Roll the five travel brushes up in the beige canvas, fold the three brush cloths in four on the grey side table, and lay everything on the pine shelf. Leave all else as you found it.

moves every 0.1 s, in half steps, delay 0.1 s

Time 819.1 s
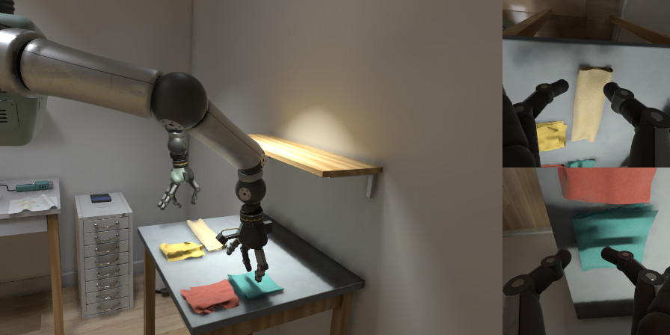C513 R510618470510599509454497589034t500473645i523603629m500525647r477598633e466507410 L444616591517598498587486546040t500530645i523400632m500472647r477400631e374497602

R498496499
L498496499
hold
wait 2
R497496498 L497496498
R493496496 L495496497 B502500500
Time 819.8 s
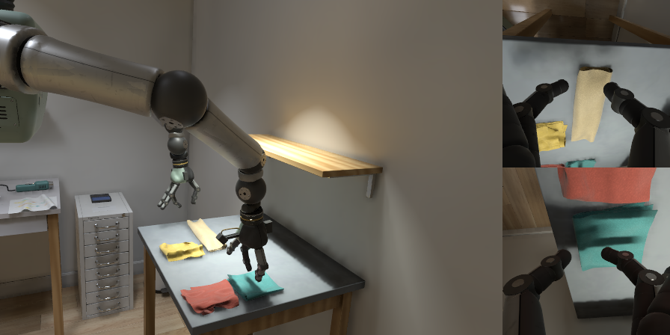C513 R510618470510599509454497589034t500473645i523603629m500525647r477598633e466507411 L444616592517598498587486546040t500530645i523400632m500472647r477400631e374496602

R492498495 L492498497 B503500500
R493498496 L491498496 B504500500
R491500496 L489498495 B505500500
R487498494 L487498494 B506500500
R486498493 L486498493 B507500500
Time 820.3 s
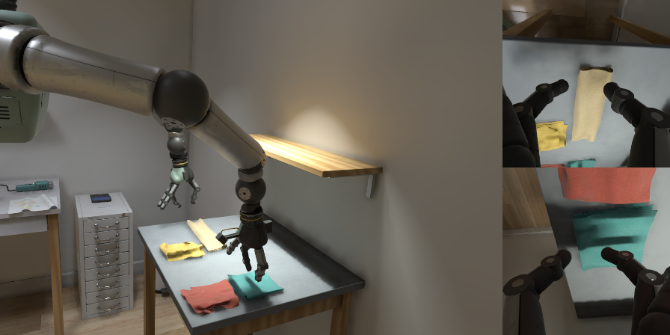C513 R510617470510599509454497589034t500473645i523603629m500525647r477598633e467507410 L444616591517598498587485546040t500530645i523400632m500472647r477400631e374496603

R483498494 L484498492 B508500500
R481498492 L482498491 B509500500
R480498490 L479498491 B510500500
R479498489 L479498491 B511500500
R478498490 L478498490 B511500500
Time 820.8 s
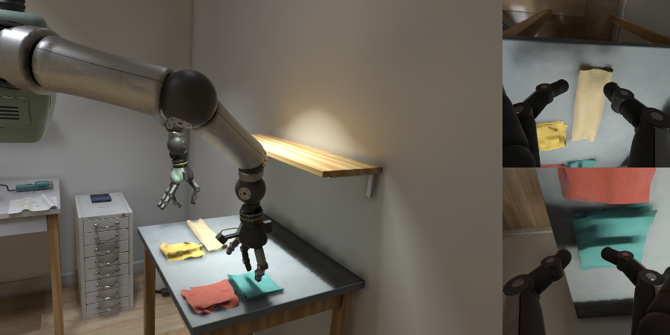C513 R509617470510599509454497589034t500473645i523603629m500525647r477598633e471506408 L444616591517598498587485546040t500530645i523400632m500472647r477400631e375496607

R476498489 L476498489 B512500500
R474498488 L474498488 B513500500
R474498488 L473498487 B513500500
R473498487 L473498487 B514500500
R470498488 L473498487 B515500500
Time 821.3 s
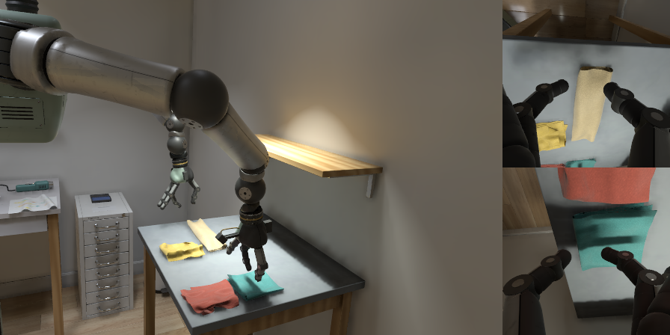C513 R509617470511599509454497589034t500473645i523603629m500525647r477598633e476506406 L444616591517598498587485546040t500530645i523400632m500472647r477400631e377495611

R469498485 L469498485 B516500500
R471500486 L470500488 B516500500
R468498486 L468498486 B516500500
R468498486e497494486 L469498485e488496504 B516500500
R467498485 L468498484e491494503 B517500500
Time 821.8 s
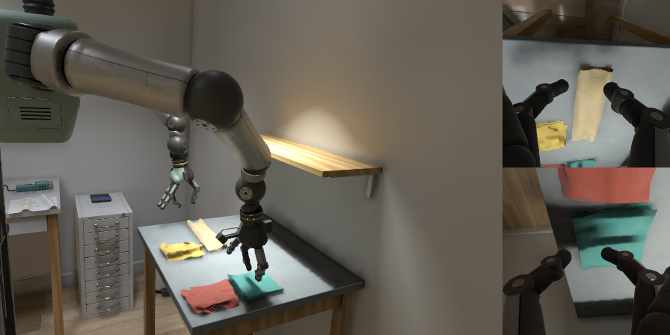C513 R509617470510599509454497589034t500473645i523603629m500525647r477598633e483506403 L444616592517598498587485546040t500530645i523400632m500472647r477400631e380495617

R469498485 L467498485 B517500500
R468498484 L468498486 B517500500
R467498485 L468498486 B517500500
R467498485 L468498484 B517500501
R467498485 L465498484 B517500501
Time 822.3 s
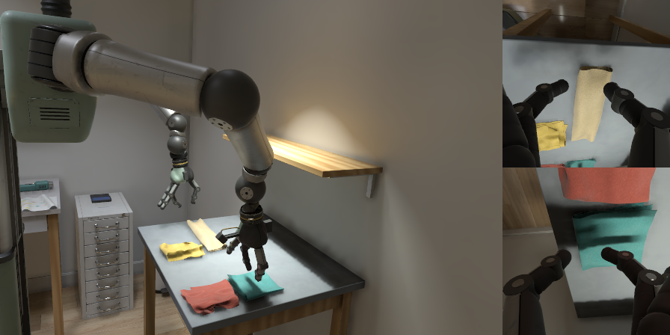C513 R509617470510599509454497589034t500473645i523603629m500525647r477598633e490505402 L444616592517598498587485546040t500530645i523400632m500472647r477400631e383495622

R467500485 L467498485 B517500500
R469500485 L468500486 B517500499
R468498486 L469498485 B517500500
R471498486 L471498486 B516500500
R469498485 L468498486 B516500500
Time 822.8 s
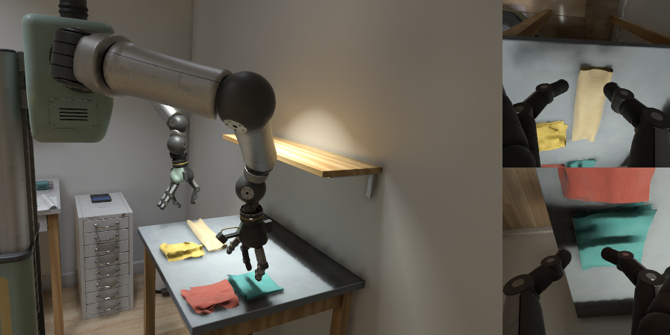C513 R510617470510599509454497589034t500473645i523603629m500525647r477598633e496506401 L444616592517598498587485546040t500530645i523400632m500472647r477400631e385495627

R470498487e497498491 L470498487 B515500500
R472498489e498494492 L473498487 B514500500
R474498488 L473500487 B514500500
R474500488500498500500 L474500488 B514500500
R474500488 L474498488 B513500501
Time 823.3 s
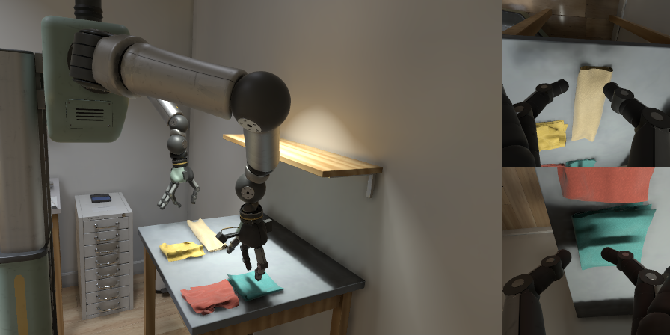C513 R510617470510599509454497589034t500473645i523603629m500525647r477598633e502505401 L444616592518598498587485546040t500530645i523400632m500472647r477400631e388496631

R476498489 L476498489 B512500500
R479498489 L476498489e496496499 B511500500
R478498490 L478498490e497494501 B511500500
R481498492 L482498491e493502500 B510500500
R484498492 L484500492 B509500500
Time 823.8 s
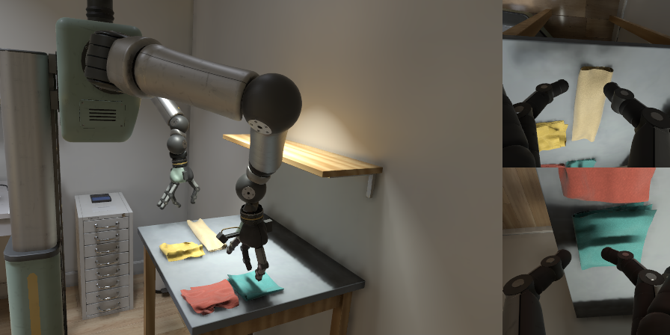C513 R510617470510599509453497588034t500473645i523603629m500525647r477598633e507506400 L444616592517598498587485547040t500530645i523400632m500472647r477400631e390496634

R484500492 L486500493 B508500500
R486498493 L484498495 B507500500
R487498494 L487498494 B506500500
R489500495 L490498493 B505500500
R491500496 L492498495 B504500500
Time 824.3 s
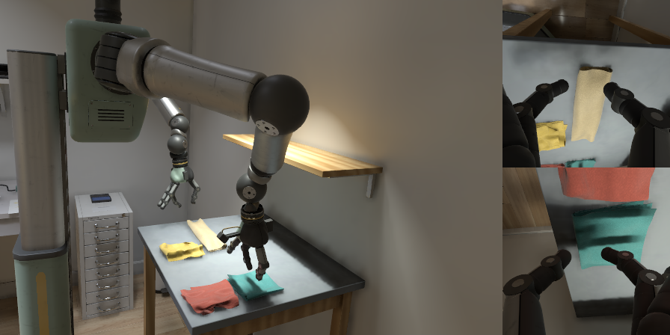C513 R510617470510599509453497588034t500473645i523603629m500525647r477598633e510506400 L444616592517598498587485546040t500530645i523400632m500472647r477400631e391497636

R495498497 L492498497
R495498497 B501500500
hold
hold
hold
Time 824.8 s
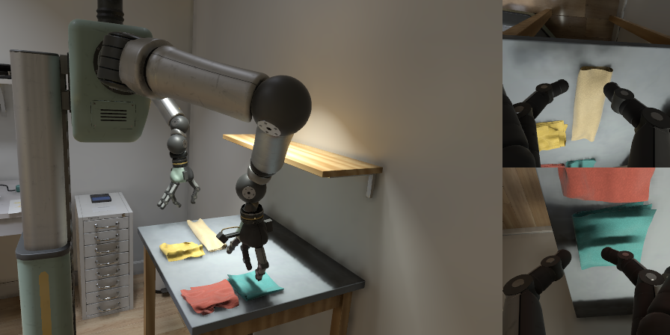C513 R510617470510599509453497588034t500473645i523603629m500525647r477598633e511506400 L444616592517598498587485546040t500530645i523400632m500472647r477400631e391497637

R503506499499500502500
R509512501496500502500
R513518502495500504500
R515522503495500504500
R515526503495502504500
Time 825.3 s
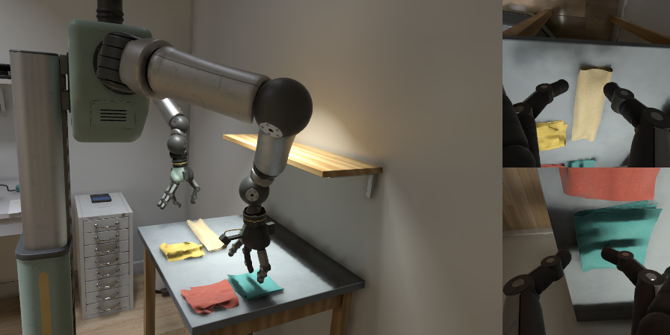C513 R511620470508599507453498588034t500473645i523603629m500525647r477598633e512507403 L444616592517598498587485547040t500530645i523400632m500472647r477400631e391497637

R515526503495502504500
R512526503494500506500
R512526503494500506500
R512524503495500504500
R509522501495500504500
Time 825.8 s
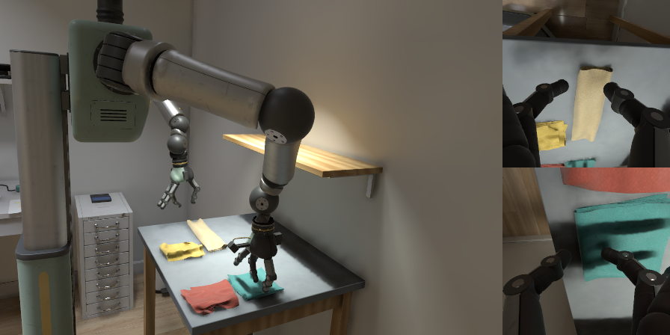C513 R516627471503600501454500589034t500473645i523603629m500525647r477598633e514511410 L444616592517598498587485546040t500530645i523400632m500472647r477400631e391497636

R504516501
R503512499499500502500
R501506498499500502500
hold
hold
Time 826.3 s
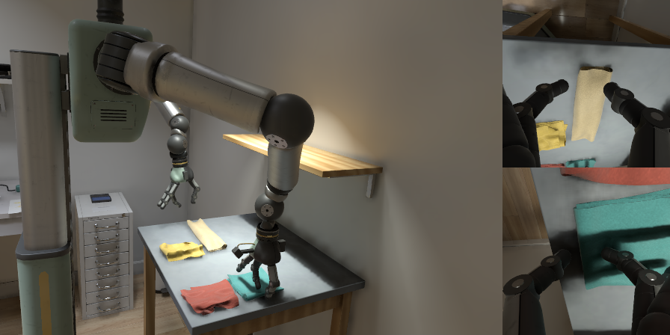C513 R517632471501600499454502589034t500473645i523603629m500525647r477598633e515514414 L444616592517598498587485546040t500530645i523400632m500472647r477400631e391497637

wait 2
R498500499
R498502499
hold
R498502499
R499502497
R502502494
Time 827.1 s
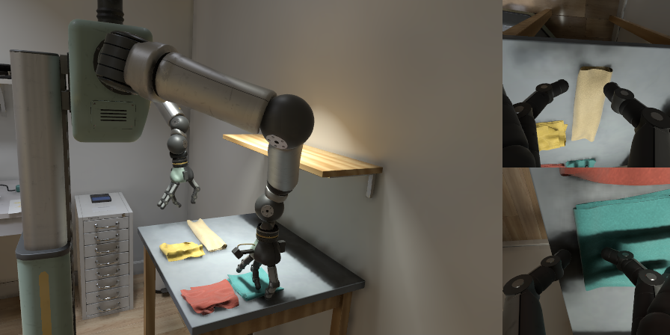C513 R517632472501600499454502589034t500473645i523603629m500525647r477598633e515514415 L444616592517598498587485546040t500530645i523400632m500472647r477400631e391497637

R504502491
R504502486
R505502484
R507500483
R508500481
